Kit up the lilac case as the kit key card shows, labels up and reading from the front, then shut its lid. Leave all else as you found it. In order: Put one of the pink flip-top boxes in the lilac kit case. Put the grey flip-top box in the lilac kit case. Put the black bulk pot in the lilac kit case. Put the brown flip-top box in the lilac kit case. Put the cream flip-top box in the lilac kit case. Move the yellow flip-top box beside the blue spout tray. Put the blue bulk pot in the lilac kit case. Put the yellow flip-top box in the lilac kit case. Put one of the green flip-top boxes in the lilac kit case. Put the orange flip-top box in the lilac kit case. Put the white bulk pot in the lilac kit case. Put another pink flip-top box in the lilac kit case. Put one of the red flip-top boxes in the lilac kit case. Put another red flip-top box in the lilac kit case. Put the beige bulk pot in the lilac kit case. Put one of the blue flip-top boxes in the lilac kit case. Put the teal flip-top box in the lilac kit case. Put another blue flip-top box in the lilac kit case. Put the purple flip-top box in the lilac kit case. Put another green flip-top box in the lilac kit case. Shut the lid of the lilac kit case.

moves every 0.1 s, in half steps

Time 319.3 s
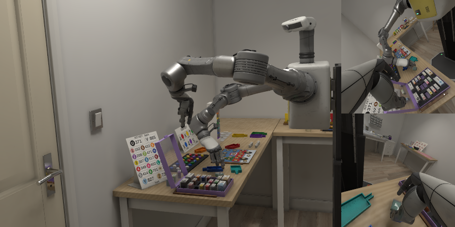C509 R552636705524597497524491403029t513519634i516582635m507547578r489544570e582563790 L513576648492600505459501409029t513481634i516418635m507453580r489457571e565516563

R542438602460530500500e607508648 L560584573511530520500
R542436608465528503500e618502634 L562586574513530521500
R541438606472526505500m500500501e620492616 L560590569515530520500
R539438605478526505500e618482598 L559592565517528520500
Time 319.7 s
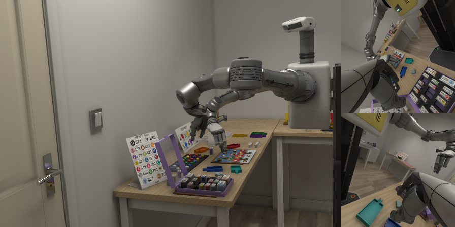C509 R560623726516594470505469405029t513519634i516582635m507547580r489543571e606562819 L525595664480597517440502420029t513481634i516418635m507453580r489457571e561522564

R535436606485524505500e616470584 L557594565519528519500e464546520
R533438607491522505500e611460569 L558594567521530518500
R533438607496520506500e607456556 L559594569521530520500
R531438606499520504500e601448545 L558594567523528520500
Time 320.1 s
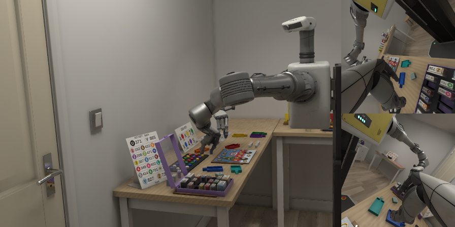C509 R566611746507593463492464407029t513519634i516582635m507547580r489543571e631554835 L535613677474591533425503434029t513481634i516418635m507453580r489457571e553533569

R528438604503518503500e593444535 L557594565525528519500
R526438605506518504500e590440525 L554592562527530518500
R526436605509516503500e582434517 L547584554526528517500
R524436606511516501500 L540576546523524513500
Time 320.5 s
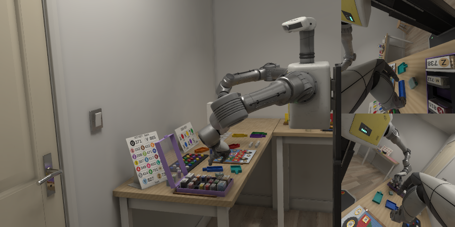C509 R571598768499594467481467408029t513519634i516582635m507547580r489543571e651540841 L546631692473579555413504452029t513481634i516418635m507453580r489457571e548552576

R521436603513516500500 L530560534520518510500
R519436603516516499500 L523544524515512506500
R517434602518514498500 L513524513508506504500
R515434603520514498500
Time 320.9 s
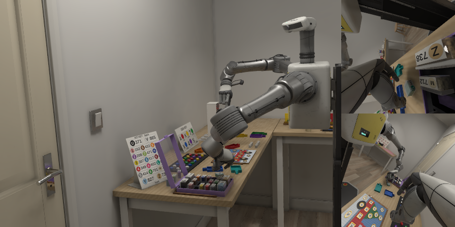C509 R575584791495597477470477407029t513519634i516582635m507547580r489543571e666528841 L551641698475571566408504461029t513481634i516418635m507453580r489457571e548564579

R512436599520514496500
R508436596519512494500e516464492
R507444586519510494500
R503450575517510494500
